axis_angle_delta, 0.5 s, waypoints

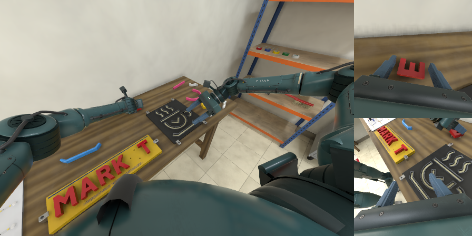R 451 -232 118, 6 79 -61, 100 -9 0, 77. L 724 21 45, 80 -5 -60, -6 -100 0, 80. Base. Head -20 46. Camera 105 -28 506, 65 -24 -72, -35 -94 0

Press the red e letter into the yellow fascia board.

right position: 0.0 0.0 0.0
left position: 0.1 0.0 -1.5; rotation: 0.40 -0.85 -0.36 0.1
base: 0.0 0.0 0.0
